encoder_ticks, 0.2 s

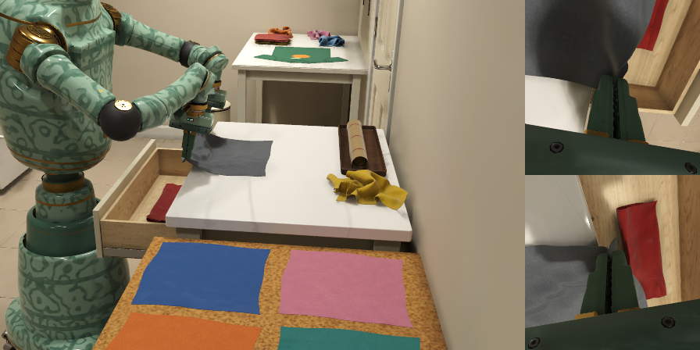R joints 71 30 -72 106 124 -129 27, 422 -117 882, -17 0 -99, -99 -1 17, 2. L joints 71 33 -71 108 124 -129 28, 418 132 881, -16 1 -99, -99 -1 16, 2. Torso joints 295. Base. Camera 781 -1632 1461, -9 92 -38, 99 11 2
2861,2393,1234,3250,3454,585,2356,2,2855,2423,1237,3275,3454,582,2366,2,295,0,0,2048

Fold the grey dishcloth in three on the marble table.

2876,2387,1229,3226,3483,575,2347,0,2857,2418,1247,3255,3484,563,2365,0,295,0,0,2048
